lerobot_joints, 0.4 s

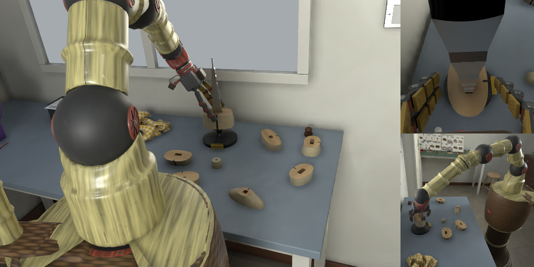R joints -5 40 52 33 147 -63 -66, 758 -65 120, -2 -49 -87, -100 3 1, 93. Torso joints 299. Base. Camera -430 -268 692, 86 20 -48, 16 -98 -11
{"j1.pos": -5.5, "j2.pos": 40.4, "j3.pos": 51.8, "j4.pos": 32.7, "j5.pos": 147.3, "j6.pos": -63.2, "j7.pos": -65.5, "grip.pos": 71, "t1.pos": 299.1, "forward.pos": 0.0, "left.pos": 0.0, "turn_left.pos": 0.0}

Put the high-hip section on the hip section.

{"j1.pos": -8.8, "j2.pos": 29.5, "j3.pos": 57.7, "j4.pos": 39.1, "j5.pos": 143.5, "j6.pos": -59.2, "j7.pos": -67.8, "grip.pos": 71, "t1.pos": 298.6, "forward.pos": 0.2, "left.pos": -0.1, "turn_left.pos": 0.0}
